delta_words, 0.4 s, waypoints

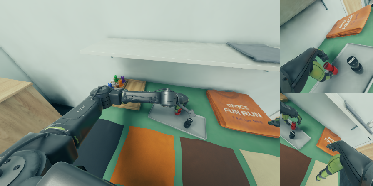R 440 289 111, 0 100 0, 31 0 95, 96, tips 15 -12 123, 21 106 124, 4 106 125, -13 107 122, -28 104 102. L 242 445 361, 19 97 15, -74 24 -62, 45, tips 15 -17 124, 23 -77 126, 6 -77 125, -10 -40 66, -21 -39 59. Base. Head 18 42. Camera 512, 0 67 74, 100 0 0

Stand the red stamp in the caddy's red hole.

R right 0 L right 0 close 14t500493500i500509500m500508500r500500500l500500499 B500500500
